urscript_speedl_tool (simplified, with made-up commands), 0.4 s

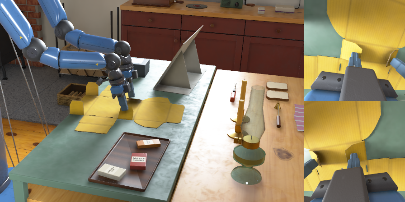R -100 777 1707, 24 97 6, -16 10 -98, 0. L -76 776 1853, 20 97 -14, -16 -10 -98, 0. Base. Camera 819, 1 40 92, 100 -3 0

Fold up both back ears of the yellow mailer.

right: speedl(in_tool([0.085, 0.011, -0.088, -0.09, 0.09, -0.03]), a=5)
right: rq_move(255)
left: speedl(in_tool([-0.056, 0.019, -0.115, 0.16, -0.30, 1.08]), a=5)
left: rq_move(146)
set_base([0.000, 0.000, 0.000])
